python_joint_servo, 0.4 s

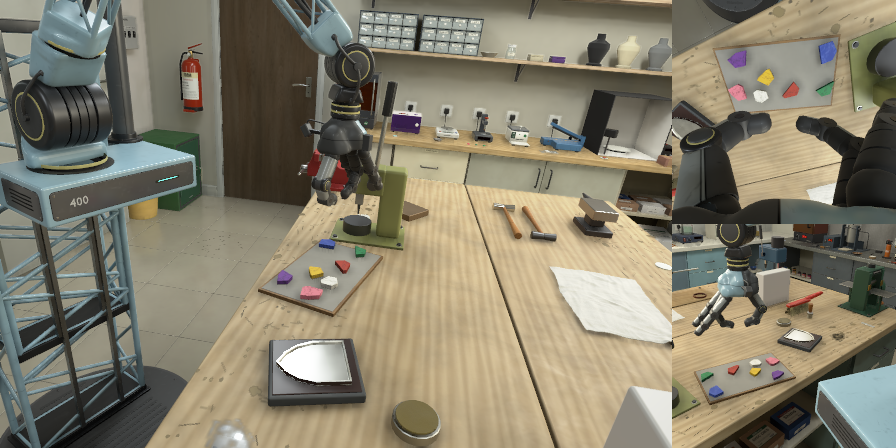R joints -3 25 34 116 -20 44 -39, 545 297 183, 0 0 -100, 2 100 0, 30, tips 0 -28 158, 30 123 158, 0 25 160, -30 123 158. Torso joints 565. Camera 1003 -482 509, -47 79 -39, 84 53 7
arm.servo_j([-0.054, 0.445, 0.600, 2.022, -0.350, 0.774, -0.689])
arm.gripper.move(0.030)
arm.move_thumb(0.000, -0.028, 0.158)
arm.move_index(0.030, 0.123, 0.158)
arm.move_middle(0.000, 0.025, 0.160)
arm.move_ring(-0.030, 0.123, 0.158)
torso.move(0.565)

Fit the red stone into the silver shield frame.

arm.servo_j([-0.218, 0.540, 0.432, 2.009, -0.363, 0.661, -0.264])
arm.gripper.move(0.021)
arm.move_thumb(0.000, -0.026, 0.157)
arm.move_middle(0.000, 0.020, 0.158)
